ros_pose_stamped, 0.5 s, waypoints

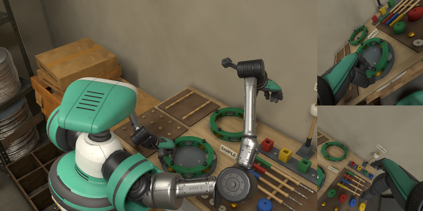R 536 -307 417, 0 0 -100, 100 0 0, 96, tips 15 -12 123, 21 106 124, 4 106 125, -13 107 122, -28 104 102. L 344 -31 82, 0 0 -100, -100 9 0, 13, tips 15 -27 125, 15 -67 126, 6 -43 74, -10 -40 66, -22 -39 59. Base. Camera -286 -774 1107, 50 62 -60, 74 -67 -6
right_pose: {position: {x: 0.5355, y: -0.3068, z: 0.4171}, orientation: {x: -0.707, y: -0.707, z: -0.001, w: 0.000}}
right_gripper: {position: 0.0960}
right_thumb: {thumb_x: 0.0150, thumb_y: -0.0120, thumb_z: 0.1231}
right_index: {index_x: 0.0211, index_y: 0.1056, index_z: 0.1242}
right_middle: {middle_x: 0.0040, middle_y: 0.1063, middle_z: 0.1253}
right_ring: {ring_x: -0.0125, ring_y: 0.1067, ring_z: 0.1216}
right_little: {little_x: -0.0281, little_y: 0.1044, little_z: 0.1022}
left_pose: {position: {x: 0.3437, y: -0.0310, z: 0.0818}, orientation: {x: -0.674, y: 0.739, z: -0.003, w: 0.000}}
left_gripper: {position: 0.0134}
left_thumb: {thumb_x: 0.0147, thumb_y: -0.0266, thumb_z: 0.1247}
left_index: {index_x: 0.0152, index_y: -0.0669, index_z: 0.1255}
left_middle: {middle_x: 0.0062, middle_y: -0.0431, middle_z: 0.0736}
left_ring: {ring_x: -0.0097, ring_y: -0.0404, ring_z: 0.0656}
left_little: {little_x: -0.0216, little_y: -0.0389, little_z: 0.0593}
base: {forward: 0.0000, left: 0.0000, turn_left: 0.000}

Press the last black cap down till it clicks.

right_pose: {position: {x: 0.5350, y: -0.3067, z: 0.4169}, orientation: {x: -0.707, y: -0.707, z: 0.000, w: 0.000}}
left_pose: {position: {x: 0.3409, y: -0.0308, z: 0.0787}, orientation: {x: -0.677, y: 0.736, z: -0.001, w: -0.001}}
left_gripper: {position: 0.0125}
left_thumb: {thumb_x: 0.0148, thumb_y: -0.0265, thumb_z: 0.1247}
left_index: {index_x: 0.0147, index_y: -0.0664, index_z: 0.1255}
left_middle: {middle_x: 0.0062, middle_y: -0.0433, middle_z: 0.0739}
left_ring: {ring_x: -0.0097, ring_y: -0.0399, ring_z: 0.0658}
left_little: {little_x: -0.0215, little_y: -0.0387, little_z: 0.0593}
base: {forward: 0.0004, left: 0.0000, turn_left: 0.000}
